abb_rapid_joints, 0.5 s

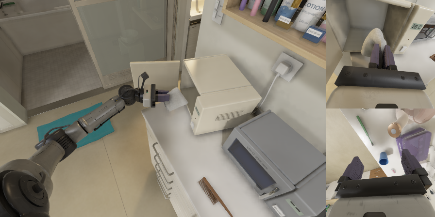R joints 14 109 -10 115 108 -86 138, 360 -506 294, 0 0 -100, 88 -47 0, 94. L joints 4 46 3 92 -57 41 -75, 548 416 114, 76 -64 -4, -64 -77 1, 12. Torso joints 561. Base. Head 49 52. Camera 210 57 644, 41 47 -78, 75 -66 0
T_ROB_R: MoveAbsJ [13.6,108.6,-9.8,114.5,108.3,-86.3,138.3], vmax, fine, tool0;
T_ROB_R: g_MoveTo 94.0;
T_ROB_L: MoveAbsJ [4.1,45.6,2.6,92.0,-56.7,41.5,-75.4], vmax, fine, tool0;
T_ROB_L: g_MoveTo 11.5;
Set_torso [561.0];
Set_base [0.0,0.0,0.0];
Set_head [48.6,51.6];

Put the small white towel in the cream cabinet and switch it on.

T_ROB_R: MoveAbsJ [13.6,108.6,-9.8,114.6,108.3,-86.3,138.3], vmax, fine, tool0;
T_ROB_L: MoveAbsJ [10.9,43.4,-2.3,87.9,-59.1,40.1,-75.2], vmax, fine, tool0;
T_ROB_L: g_MoveTo 6.9;
Set_base [0.0,-0.1,0.0];
